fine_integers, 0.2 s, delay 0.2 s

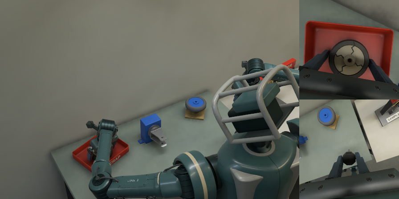R 433 -202 229, 28 2 -96, -2 -100 -3, 34. L 563 389 20, 31 10 -95, 30 -95 -1, 110. Base. Camera -751 670 1428, 71 -28 -64, -37 -93 -1
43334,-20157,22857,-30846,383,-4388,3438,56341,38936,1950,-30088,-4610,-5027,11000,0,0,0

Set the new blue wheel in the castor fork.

43334,-20140,22862,-30848,382,-4394,2339,55788,38743,6326,-30106,-4617,-5023,11000,-15,-11,-1
